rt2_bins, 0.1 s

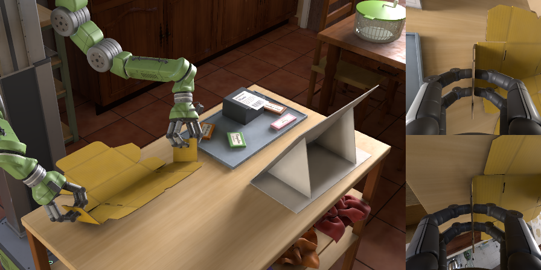R 578 -205 69, 48 41 -78, -21 91 35, 0, tips 18 -8 130, 18 6 130, -18 6 131, -18 -8 131. L 576 209 69, 48 -41 -78, -21 -91 36, 0, tips 18 7 130, 18 -7 131, -18 -7 130, -18 7 131. Base. Camera 1498 -717 1068, -55 60 -59, 73 69 3

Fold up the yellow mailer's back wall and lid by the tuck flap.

0 130 128 126 128 142 128 255 128 128 128 128 128 128 128 128 128 128 128 128 129 128 126 129 142 128 255 128 128 128 128 128 128 128 128 128 128 128 128 128 128 128
